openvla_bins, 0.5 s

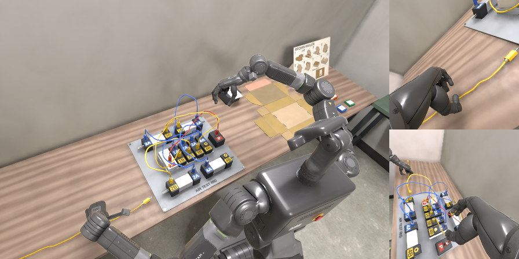R 129 -126 1059, -17 84 52, -97 -24 7, 45, tips 15 17 124, 24 76 125, 6 77 125, -10 40 66, -21 39 59. L -373 368 966, -9 66 75, 44 70 -56, 13, tips 17 -28 106, 17 -68 108, 6 -44 74, -10 -40 66, -21 -39 60. Base. Camera 1863, 10 -64 -76

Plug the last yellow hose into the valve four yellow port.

128 128 128 128 128 128 120 128 128 128 128 128 128 128 128 128 128 128 128 128 128 128 126 150 154 130 127 127 28 128 127 128 128 130 129 129 128 127 129 128 128 128 128 128 128 128 128
